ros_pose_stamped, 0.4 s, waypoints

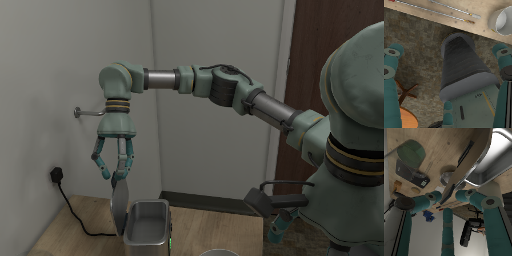R 414 -604 271, 31 42 -85, -81 59 0, 28, tips 0 -20 147, 20 11 147, -20 11 147. L 381 -40 445, 0 0 -100, 0 -100 0, 142, tips 0 82 147, 71 -41 147, -71 -41 147. Camera 661 104 786, -49 -73 -47, -83 56 -1
right_pose: {position: {x: 0.4141, y: -0.6042, z: 0.2707}, orientation: {x: -0.435, y: 0.858, z: 0.123, w: 0.245}}
right_gripper: {position: 0.0279}
right_thumb: {thumb_x: 0.0000, thumb_y: -0.0204, thumb_z: 0.1469}
right_index: {index_x: 0.0198, index_y: 0.0111, index_z: 0.1466}
right_middle: {middle_x: -0.0198, middle_y: 0.0111, middle_z: 0.1466}
left_pose: {position: {x: 0.3814, y: -0.0397, z: 0.4455}, orientation: {x: -1.000, y: -0.001, z: 0.001, w: 0.001}}
left_gripper: {position: 0.1421}
left_thumb: {thumb_x: 0.0000, thumb_y: 0.0820, thumb_z: 0.1466}
left_index: {index_x: 0.0711, index_y: -0.0410, index_z: 0.1465}
left_middle: {middle_x: -0.0711, middle_y: -0.0410, middle_z: 0.1465}

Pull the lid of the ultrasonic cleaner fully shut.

right_pose: {position: {x: 0.4155, y: -0.6027, z: 0.2653}, orientation: {x: -0.435, y: 0.858, z: 0.122, w: 0.246}}
right_gripper: {position: 0.0132}
right_thumb: {thumb_x: 0.0000, thumb_y: -0.0106, thumb_z: 0.1470}
right_index: {index_x: 0.0135, index_y: 0.0078, index_z: 0.1466}
right_middle: {middle_x: -0.0135, middle_y: 0.0080, middle_z: 0.1466}
left_pose: {position: {x: 0.3816, y: -0.0397, z: 0.4454}, orientation: {x: -1.000, y: -0.001, z: 0.000, w: 0.000}}
